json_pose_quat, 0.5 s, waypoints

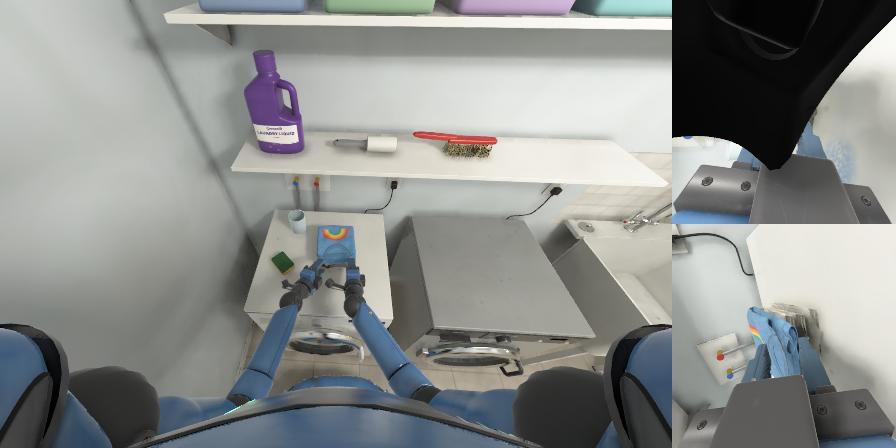R 560 -62 88, 90 0 -44, -44 0 -90, 37. L 557 64 87, 83 -37 -41, -44 0 -90, 37. Base. Camera 107 0 912, 63 0 -77, 0 -100 0
{"right": {"position": [0.560, -0.062, 0.088], "rotation": [0.373, -0.600, 0.601, -0.374], "gripper": 0.037}, "left": {"position": [0.557, 0.064, 0.087], "rotation": [0.251, -0.520, 0.659, -0.481], "gripper": 0.037}, "base": [0.000, 0.000, 0.000]}

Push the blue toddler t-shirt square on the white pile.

{"right": {"position": [0.567, -0.061, 0.073], "rotation": [0.374, -0.600, 0.600, -0.374]}, "left": {"position": [0.564, 0.064, 0.072], "rotation": [0.252, -0.519, 0.659, -0.482]}}
